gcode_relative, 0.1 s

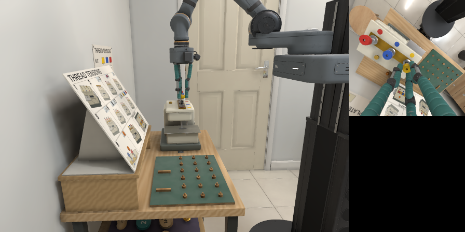R 510 -144 240, 0 0 -100, -98 19 0, 25. Base. Camera 561 832 413, -2 -96 -26, -100 2 -2

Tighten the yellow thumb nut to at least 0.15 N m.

G91 G1 X0.0 Y0.0 Z0.0 A0.1 B0.1 C-11.9 S17.3
